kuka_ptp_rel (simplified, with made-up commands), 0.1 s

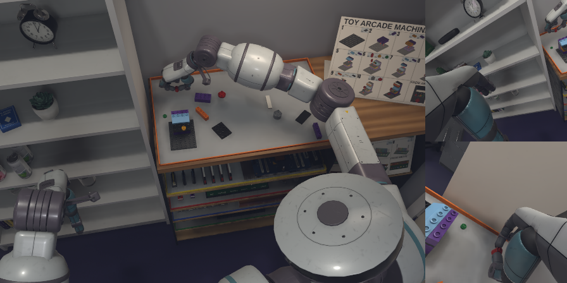R joints 124 25 -78 71 86 -59 -20, 959 -2 69, 19 -6 -98, 48 87 4, 2, tips 24 41 133, 27 73 135, 9 55 79. L joints 52 91 22 120 91 -90 31, 561 473 274, 0 0 -100, -100 0 0, 119, tips 21 14 152, 30 -130 154, 6 -130 154. Torso joints 268. Camera 28 340 1183, 49 -26 -83, -47 -88 0

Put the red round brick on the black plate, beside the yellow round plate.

R: PTP_REL {A1 0.14, A2 0.15, A3 0.40, A4 1.61, A5 1.82, A6 -1.29, A7 -2.63}
R: GRIP(0.0)
